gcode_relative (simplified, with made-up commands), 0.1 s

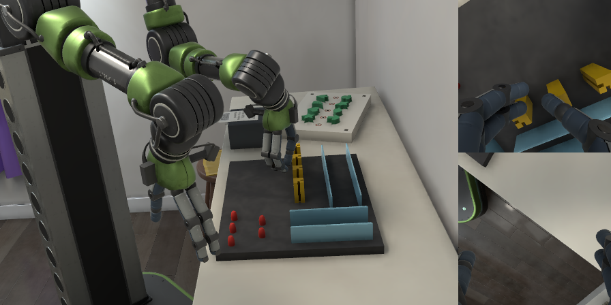R 666 -124 174, 0 0 -100, 100 0 0, 126, tips 0 -75 146, 12 74 147, -12 74 147. L 503 250 96, 1 0 -100, -25 97 0, 14, tips 0 16 146, 12 -15 146, -12 -15 146. Base. Camera 1334 -499 656, -73 53 -42, 63 77 -11

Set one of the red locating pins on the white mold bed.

T2 G91 G1 X10.5 Y-21.6 Z-2.9 A0.1 B-0.2 C-2.1 S14.4
